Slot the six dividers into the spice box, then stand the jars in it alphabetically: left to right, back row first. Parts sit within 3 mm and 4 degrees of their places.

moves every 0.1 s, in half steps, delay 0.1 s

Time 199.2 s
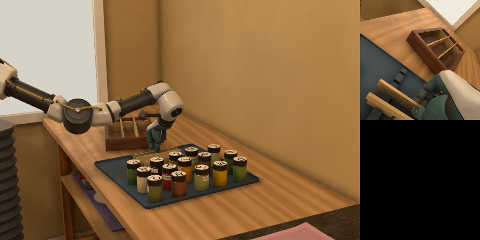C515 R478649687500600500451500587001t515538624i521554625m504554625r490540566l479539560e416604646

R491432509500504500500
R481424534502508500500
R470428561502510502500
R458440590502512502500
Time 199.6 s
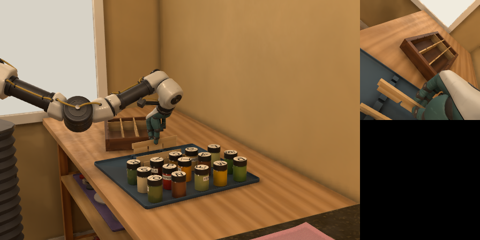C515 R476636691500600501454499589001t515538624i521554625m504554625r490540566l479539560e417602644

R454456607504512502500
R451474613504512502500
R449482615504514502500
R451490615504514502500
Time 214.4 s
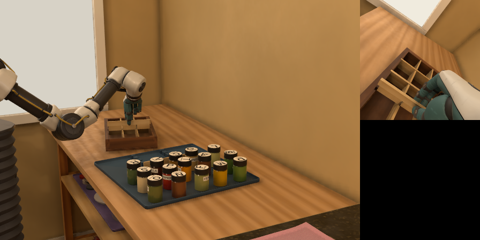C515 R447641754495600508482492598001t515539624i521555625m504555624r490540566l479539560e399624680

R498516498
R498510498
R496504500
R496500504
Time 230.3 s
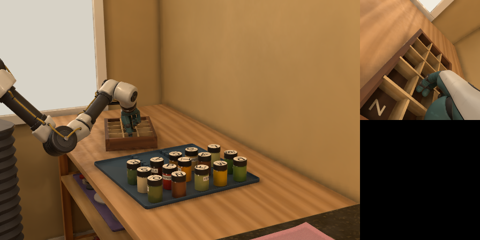C515 R449649739514599504484498599057t515510624i524583625m506583625r490540566l479539560e396631664

hold
R498490498
R498470498500502500500
R501446494500508500500
R516430478500520502500
R532426459500530504500
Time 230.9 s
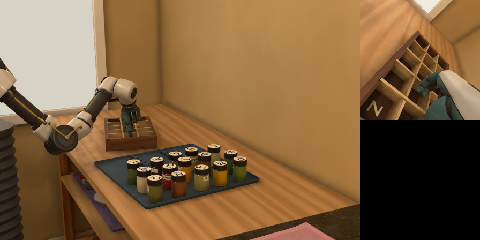C515 R450642739514599504488498599057t515510624i524583625m506583625r490540566l479539560e399629662

R554438433500538504500
R568454413500542504500
R575474404498544504500
R579482402500544504500
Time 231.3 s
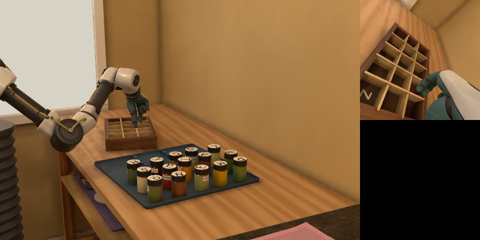C515 R462632724512599501514498599057t515510624i524583625m506583625r490540566l479539560e407619645

R577490402500544504500
R579494400500544504500
R577496402500544504500
R581496400500544504500
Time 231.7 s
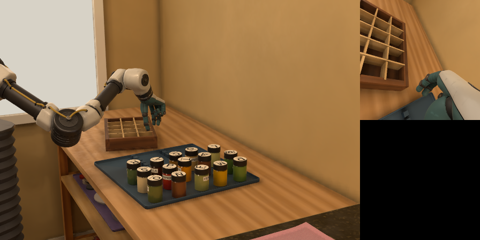C515 R478631704508600498544499590057t515510624i524583625m506583625r490540566l479539560e411606628

R579496400502544504500
R579496400502546502500
R577496402502544502500
R579496400502544502500
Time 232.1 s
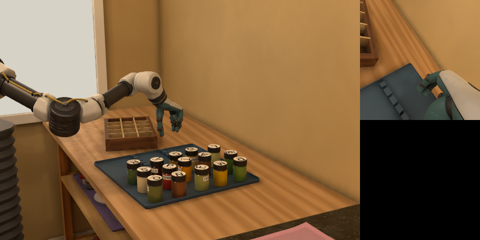C515 R494631684504600497570499572057t515510624i524583625m506583625r490540566l479539560e412596621

R577496402502544502500
R577496402502544502500
R575496402502544502500
R570500409502540502500
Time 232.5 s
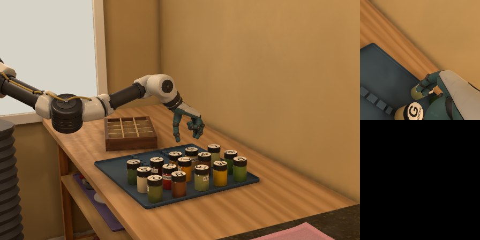C515 R511630664501600499588499547057t515510624i524583625m506583625r490540566l479539560e415597628

R550510433502532502500
R528518461500522500500
R510514483498512498500
hold
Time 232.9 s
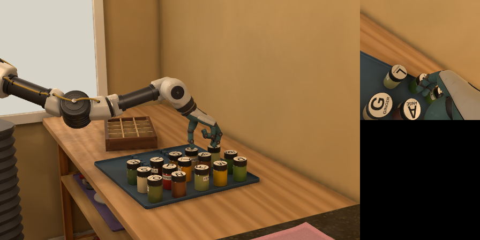C515 R521633651500600501596500528057t515510624i524583625m506583625r490540566l479539560e418596637

hold
hold
hold
hold
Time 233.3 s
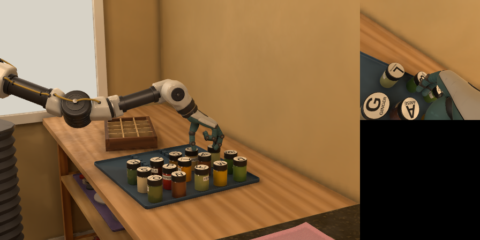C515 R521634651500600500596500527057t515510624i524583625m506583625r490540566l479539560e418596638

R492494501
R490494501
R492494501
hold
hold
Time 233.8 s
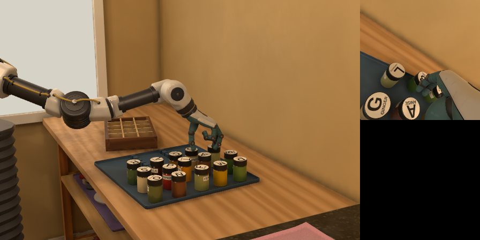C515 R521633651500600500596500527057t515510624i524583625m506583625r490540566l479539560e418597637

hold
R494520501t500511500i500489500m500489500
R494540501t500509500i500496500m500496500l500500499
R494540501t500504500i500497500m500497500l499500500
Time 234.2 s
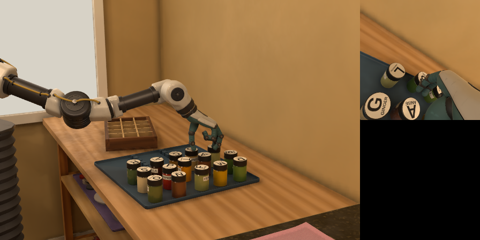C515 R521636652500600500596500527047t515516624i524577626m506577625r490540566l479539560e417598637

R496522500t500503500i500495500m500495500l500499500
R496506500500500500500i500495500m500495500
Rt500503500i500496500m500496500l501500500
Rt501510498i499496499m500496498l500501499
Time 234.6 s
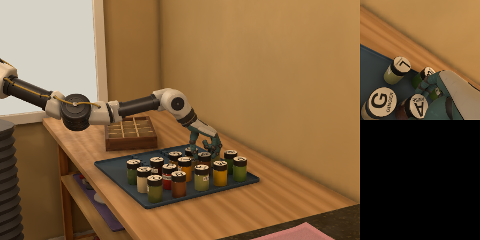C515 R521641652500600500596500527041t515518624i524574626m506574626r490540566l479538560e417599639

Rt502524495i499490498m500490497r500500497l500501498
Rt503534490i498485496m500485495l501500497
R494490499t502531491r500500497l501501497
R494470499t502529491i498484496r500500497
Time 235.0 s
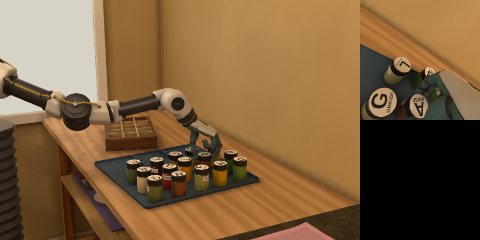C515 R521641652500600500596500527038t515521624i524573625m506574625r490540563l479539557e417599639

R494442501t502526493i499486497m499486496r500500497l500500498
R494408501t502523494i499488498m499488497r500500497l500500498
R490392505t501519495i499490498m500490497r500500497l500500498
R482404526500496500500t501516497i498491499m500491498r500501497l500501498
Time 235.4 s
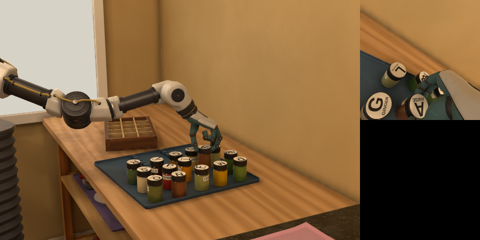C515 R521629652500600500596500527038t515520624i524573625m506574625r490540560l479540554e419594637

R469434555500492500500t500513498i499493499m500493499l500501498
R452466591500490500500t500512498l500501498
R442484612502488500500t501511498i499495499m500494498r500501499
R438494624502486500500t501509498m500495498l500501499
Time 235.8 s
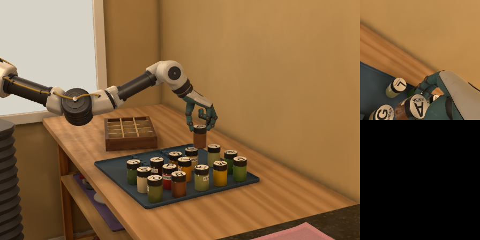C515 R515618665500600499595500532039t515519625i524573626m506574626r490541557l478541552e418597637

R436494627500486500500i499496499r499501499
R436496629500488502500t500511498i499495499r499502499
R438494626500488502500t501517497i499492499m500492498
R440496626502486500500t501522495i499490498m500490497
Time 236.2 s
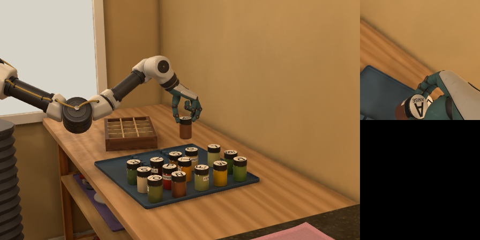C515 R502618691500600500592500540039t515519624i524573625m506574625r490543556l478542551e416606650

R440496624500486500500t501523495i499489498m500489497
R438496624500488500500t501521495m500490497
R438494626500488500500t501520496i499490498
R438494626500486500500t501518496i499491498m500491498
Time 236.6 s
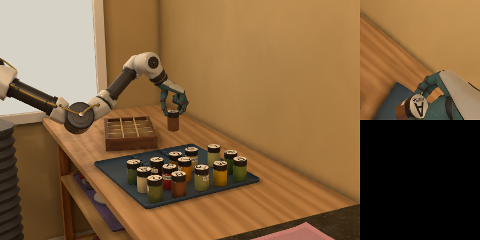C515 R491618716500600500588500548038t515520624i524573626m506574625r490543556l478542551e411612671

R438494626500486500500t501517496i499492498
R438496624500486500500t501516497m500492498
R438496624500488500500t501515497
R438496626502488500500i499493499
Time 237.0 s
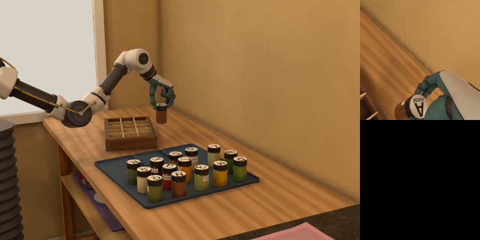C515 R477618745500600500582500557038t515520624i524573625m506574626r490543556l478542551e402612693

R440494624502488500500
R440496624500486500500
R440494624500486500500
R438496624500488500500
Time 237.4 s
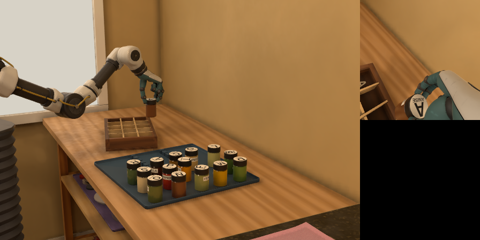C515 R466618770499600500576501564039t515520624i524573626m506574626r490543556l478542551e393606710

R441496620502488498500
R449500599502490498500
R463502574502492500500
R480502538500496500500
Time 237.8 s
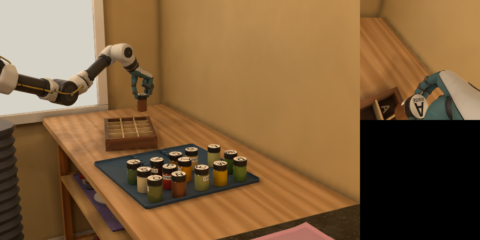C515 R456619791500600500572500570039t515520624i524573626m506574626r490543556l478542551e386597721

R491498513
hold
hold
Rm501493498
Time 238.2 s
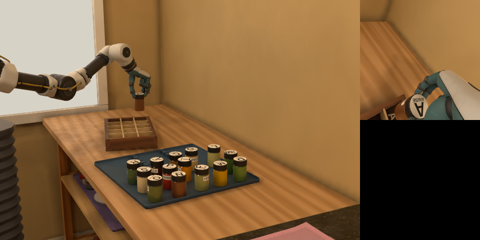C515 R455619793500600500571500570039t515520624i524573626m506574626r490543556l478542551e385596722

hold
R498496498
R500496498
hold
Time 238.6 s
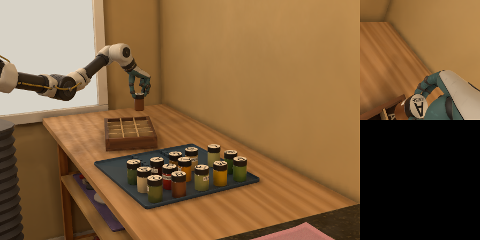C515 R455619793500600500571500570039t515520624i524573626m507574626r490543556l478542551e385596722

hold
hold
R498524496
R500556496
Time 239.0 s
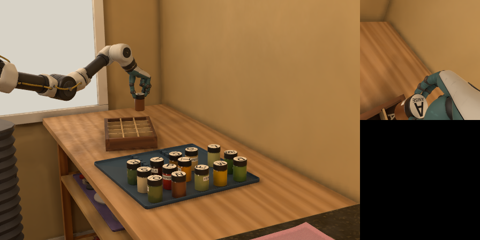C515 R455620793500600500571500570039t515520624i524573626m507574626r490543556l478542551e385596721

R500582496
R500578498
R498564498
R496540498
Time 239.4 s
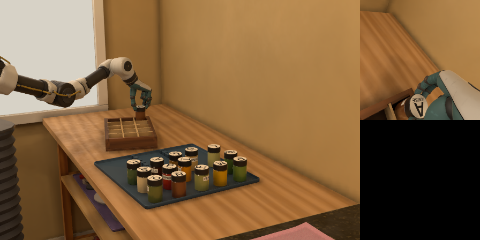C515 R456637792500600500571501570039t515520624i524573626m507574626r490543556l478542551e384603719

R496516498
Rt502515498
hold
hold
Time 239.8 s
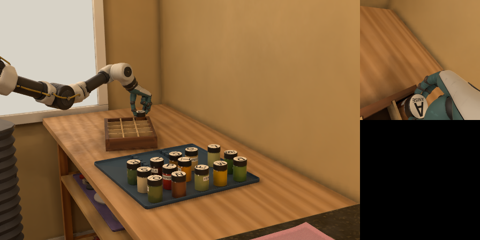C515 R456639792500600500571500570039t516520625i524573626m507574625r490543556l478542551e384604719

hold
R498498500500498500500t501507499i499496499m500496499
Rt499500500i500499500m500499500
R496496498500498500500t500498500i500502500m500502500
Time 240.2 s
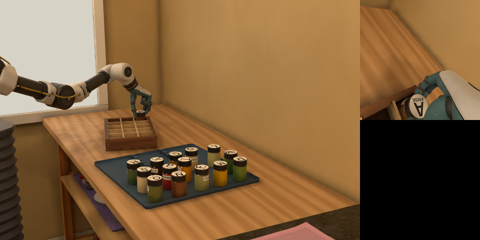C515 R456639793500600500571500571040t516519625i524574626m507574626r490543556l478542551e384603719

R496492496t500496500i500504500m500504500
R498474496t500491500i500510500m500510500r500499502l500499501
R503452490500502500500r500500504l501498505
R517448468500506498500t499495500m500505500r500499504l500499503
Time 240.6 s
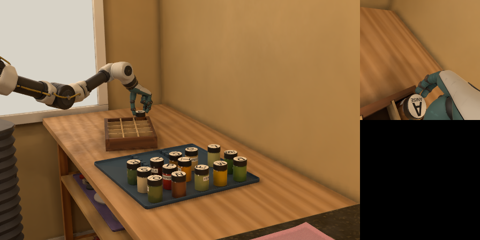C515 R457634791500600500571500570058t515510625i524583626m507584626r490542559l478540554e385603719

R534464438500508500500i499501500r501497504l501499505
R552480411500510500500m500499500r500498504l501499504
R562490396500512500500t500501500r500499505
R566496387500512500500l500500502
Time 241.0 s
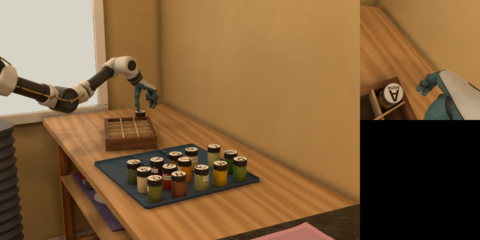C515 R466631776500600500575500566059t515510625i523584626m507583626r490540564l479539558e390608711

R568496387500512500500l500500501
R566494387500514500500r500500501
R567496385500514500500
R566496387500514500500
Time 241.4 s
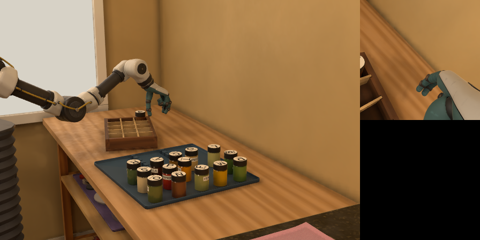C515 R480631753500600500581500558058t515510625i523584626m507583626r490540566l478539559e400612696

R566496387500512500500
R566496387500512500500
R566496387500512500500
R567496385500514500500
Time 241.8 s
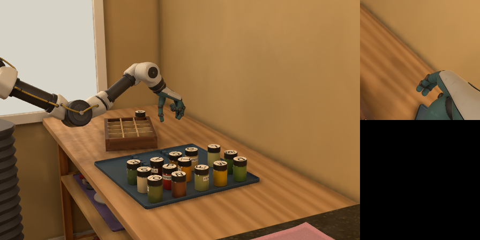C515 R496631727500600500586500550058t515510625i523584626m507583626r490540566l478539559e408612681

R567496385500514498500
R566494387500514498500
R566494387500514500500
R566494389500514500500
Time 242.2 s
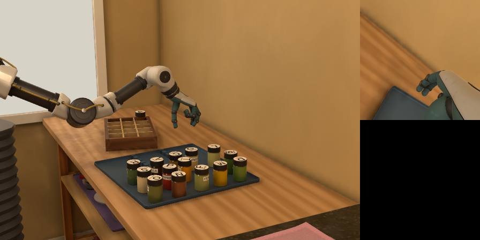C515 R508631707500600501590500543058t515510625i523584626m507583626r490540566l478539559e415606669

R564496391498512498500
R552496409498510498500
R538494430500508498500
R516494462
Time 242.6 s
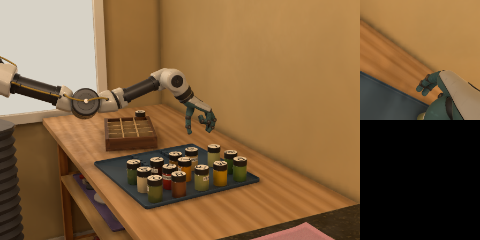C515 R520631689500600500593500536058t515510625i523584626m507583626r490540566l478539559e420596665

R503496488
hold
hold
hold
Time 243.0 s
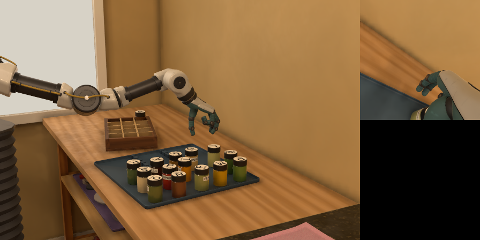C515 R521631687500600500593500536058t515510625i523584626m507583626r490540566l478539559e420595665

hold
hold
R494494499
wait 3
B500498500
B498492500
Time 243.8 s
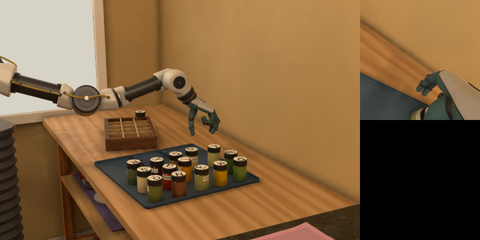C515 R521630687500600500593500536058t515510625i523584626m507583626r490540566l478539559e420596664

B495483500
B492474500
B491466500
B489461500
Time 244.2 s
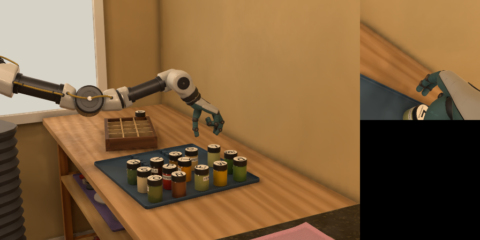C515 R527630679500600500593500536058t515510625i523584626m507583626r490540566l478539559e426595656

B488459500
B488459500
B489460500
B490464500
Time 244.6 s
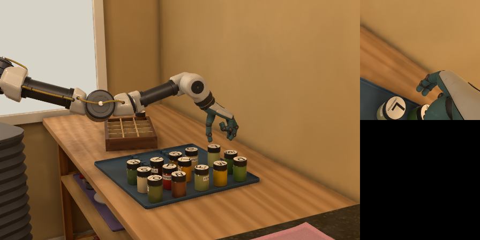C515 R538631664500600500593500536058t515510625i523584626m507583626r490540566l478539559e437596642

B492470499
B494478499
B497487500
hold
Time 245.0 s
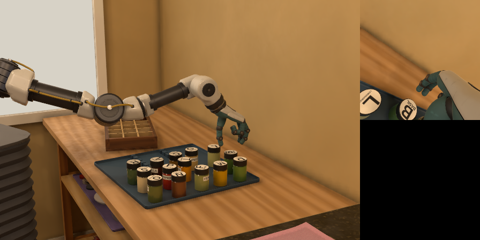C515 R544631656500600500593500536058t515510625i523584626m507583626r490540566l478539559e443596634

hold
hold
hold
hold
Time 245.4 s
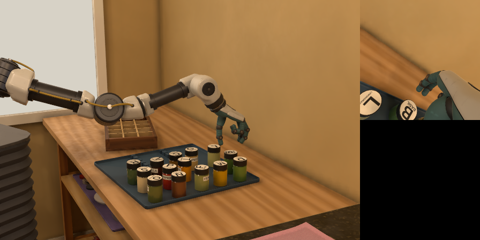C515 R544630657500600500593500536058t515510625i523584626m507583626r490540566l478539559e443596634

hold
hold
hold
hold
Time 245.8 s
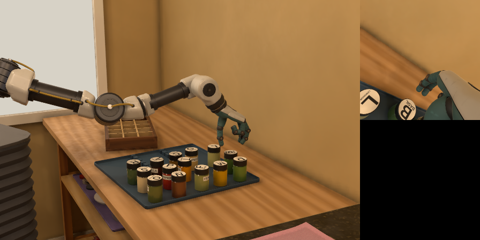C515 R544631656500600500593500535058t515510625i523584626m507583626r490540566l478539559e443596634

hold
R492530501t500502500i500497500m500496500
R492558503t500510500i500489500m500489500
R492558503i500489500m500493500
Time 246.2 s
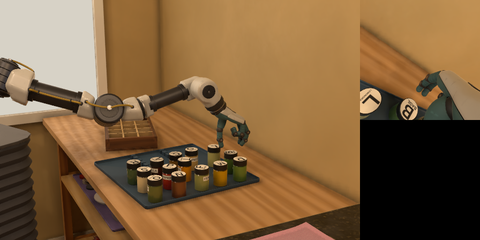C515 R544637657500600500593500536051t515513625i523579626m507579626r490540566l478539559e443598634

R494530501t500505500i500495500m500494500
R494510499t500500499i500498500m500499500
Rt501512498i500493499m499493498r500500499
Rt502526494i499487497m499487496r500500497l500500497
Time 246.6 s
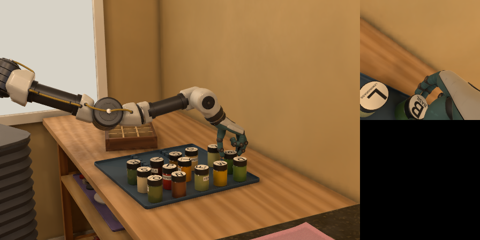C515 R544641657500600500593500536040t515518624i524573626m506574626r490540566l478539559e442599634

Rt503535489i498483495m499483494l501500497
Rt503530491i498485496m500486495r500500497
R496492500t502527493r500500497l501501498
R496472498t502524494i499487497m500487496l501501498
R494446499t501520495i499489498m500489497r500500497l500500498
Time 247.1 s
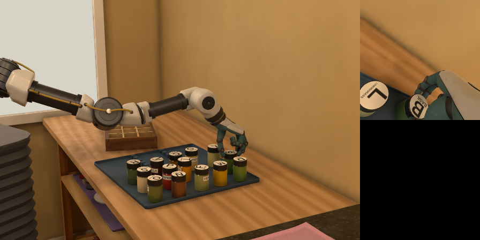C515 R544641657500600500593500536038t515520624i524572625m506573625r490540561l479540555e442599634

R494412501t501515497i499492499m500492498l500500498
R489398507500498500500t500512498i499493499m500494499r500501497l500500498
R475406529500496500500t500509499i499494499l500501498
R455432553500492500500t500508499i499495499m500495499
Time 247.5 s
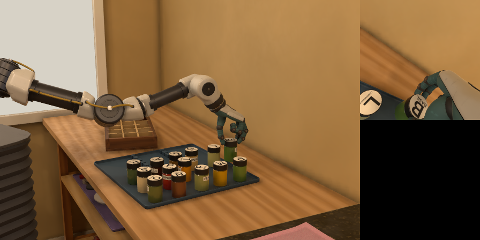C515 R543625658500600500593500536039t515519624i524572626m506573626r490540558l479540553e443595634

R437460580500490500500r500501499l500501499
R427476597500490500500i499496499m500496499r500502499
R420490608500490502500t501510498
R420494608500490502500t501512498i499495499m500495499r499501499
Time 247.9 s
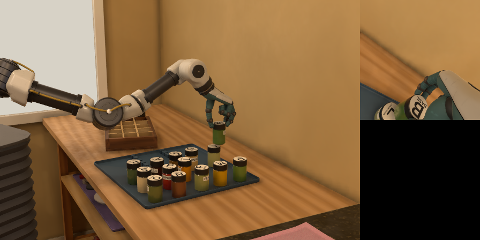C515 R531618675501600500591499542039t515518625i524572625m506573626r490542557l478541552e440603639

R418494608500490500500t501513498i499494499m500494498
R420496606500490500500t501516497i499492498m500492497
R420496608500488500500
R422494608500488502500t501517497
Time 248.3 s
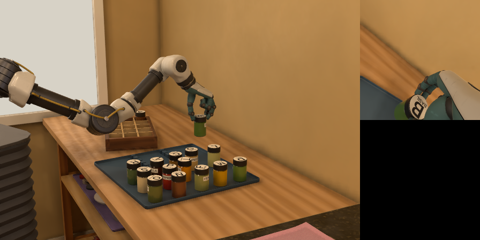C515 R515618696501600500588500548039t515518624i524572625m506572625r490542556l478541551e432610652

R420494608500490500500t501518497i499492499l500500499
R420496606500490500500t501519496i499491499m500492498
R420496606500490500500i499491498
R422494608500488500500t501517497i499491498r500501500
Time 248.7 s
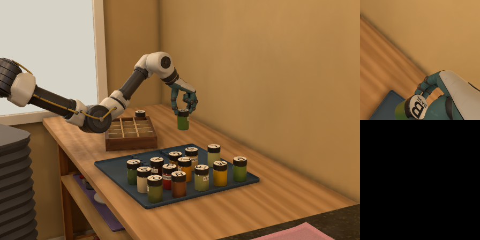C515 R500618718500600500584500555038t515519624i524572626m506573625r490542556l478541551e422611668

R422496608500488500500t501515497i499492498
R420496608500490500500t501514497m500493498
R420494606502490500500t501513498i499493499
R420496608502490500500
